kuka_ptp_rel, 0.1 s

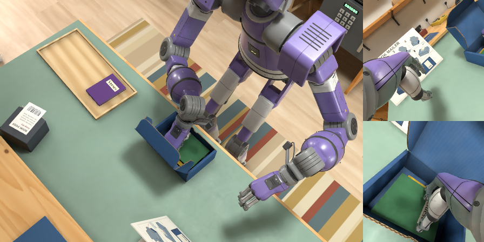R joints 47 12 -54 106 6 -96 56, 399 14 758, -25 0 -97, 97 -1 -25, 29, tips 4 -8 122, 19 35 72, 6 36 72, -10 33 67. L joints 11 37 28 126 60 -72 -15, 418 336 907, 20 -7 -98, -92 33 -21, 52, tips 15 -13 124, 21 -80 125, 4 -80 125, -13 -81 121. Torso joints 430. Base. Camera 961 435 2167, -40 -30 -87, -70 71 7

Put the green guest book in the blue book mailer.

R: PTP_REL {A1 0.21, A2 -0.02, A3 0.20, A4 -0.45, A5 0.19, A6 0.29, A7 -0.23}
R: GRIP(14.0)
R: SET_thumb({thumb_x 1.5, thumb_y 4.2, thumb_z 0.9})
L: GRIP(52.2)
